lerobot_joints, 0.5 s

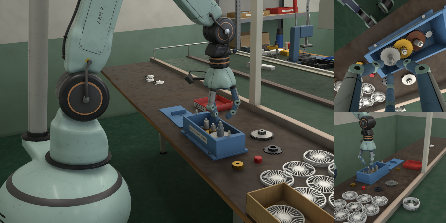R joints 13 5 122 4 42 -31, 352 -83 114, 0 0 -100, 96 27 0, 33, tips 0 -24 146, 21 12 146, -21 12 147. Torso joints 155. Camera -306 -776 466, 53 78 -33, 82 -58 -7
{"j1.pos": 13.0, "j2.pos": 5.3, "j3.pos": 122.2, "j4.pos": 3.7, "j5.pos": 41.7, "j6.pos": -31.5, "grip.pos": 23, "thumb_x.pos": 0.0, "thumb_y.pos": -24.3, "thumb_z.pos": 146.3, "index_x.pos": 21.1, "index_y.pos": 12.2, "index_z.pos": 146.5, "middle_x.pos": -20.9, "middle_y.pos": 12.2, "middle_z.pos": 146.7, "t1.pos": 154.7}

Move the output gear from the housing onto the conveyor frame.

{"j1.pos": 12.8, "j2.pos": 10.1, "j3.pos": 124.1, "j4.pos": 4.2, "j5.pos": 35.1, "j6.pos": -31.8, "grip.pos": 23, "thumb_x.pos": 0.0, "thumb_y.pos": -24.4, "thumb_z.pos": 146.3, "index_x.pos": 20.9, "index_y.pos": 11.8, "index_z.pos": 146.7, "middle_x.pos": -20.8, "middle_y.pos": 12.1, "middle_z.pos": 146.4, "t1.pos": 154.7}
